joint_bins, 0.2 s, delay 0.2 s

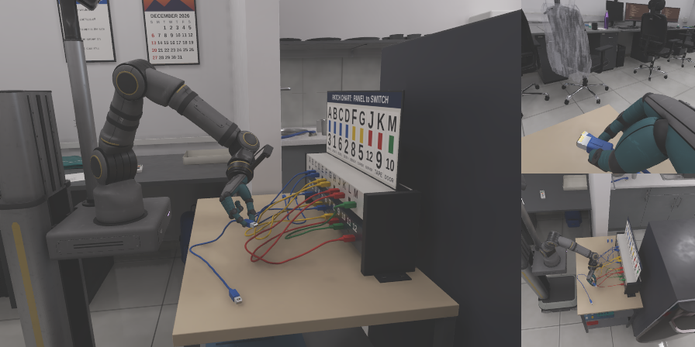R joints 47 25 31 109 107 -71 1, 410 -300 123, 38 -53 -76, -82 -57 -1, 3, tips 13 28 104, 13 50 105, 6 38 54. Torso joints 484. Base. Camera 366 -1004 394, 10 97 -23, 99 -11 -3

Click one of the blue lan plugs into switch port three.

120 105 139 145 143 131 125 0 129 129 127 128 128 128 128 128 128 128 128 128 128
